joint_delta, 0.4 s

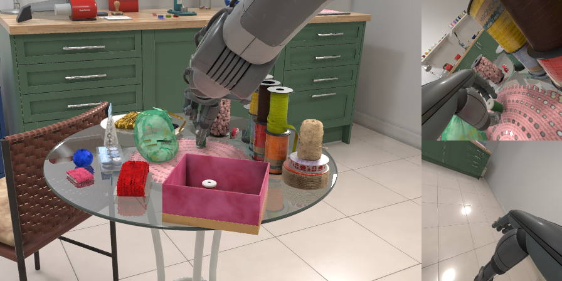R joints 27 46 96 42 -83 12, 687 -495 253, 0 0 -100, 100 0 0, 114, tips 18 -13 147, 25 124 148, 5 125 149, -15 125 145, -33 123 122. L joints 38 36 32 30 -29 -13, 787 672 36, 13 24 -96, -97 -17 -17, 31, tips 18 -31 148, 29 -80 150, 8 -80 149, -12 -48 79, -26 -46 71. Torso joints 811. Camera -328 319 452, 90 27 -35, 29 -96 3

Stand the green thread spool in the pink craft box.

L505498485505509492484t500492500i500510500m500510500l500500500
